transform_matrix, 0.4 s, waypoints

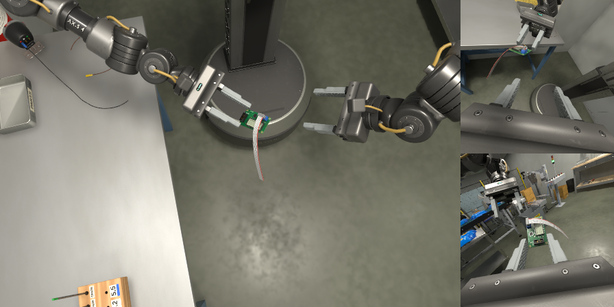R 474 -204 190, 63 74 -21, 73 -67 -16, 39. L 514 -49 229, -47 -62 -63, -85 51 14, 67. Camera 780 -297 961, -27 6 -96, 22 98 0
right matrix: 0.261 0.729 0.633 0.474 0.056 -0.666 0.744 -0.204 0.964 -0.158 -0.215 0.190; gripper: 0.039
left matrix: -0.231 -0.850 -0.473 0.514 -0.602 0.507 -0.617 -0.049 0.764 0.142 -0.629 0.229; gripper: 0.067

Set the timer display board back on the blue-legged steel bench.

right matrix: 0.400 0.487 0.776 0.520 0.051 -0.858 0.512 -0.287 0.915 -0.165 -0.368 0.189; gripper: 0.000
left matrix: -0.231 -0.849 -0.475 0.524 -0.603 0.508 -0.615 -0.036 0.764 0.144 -0.629 0.239; gripper: 0.070
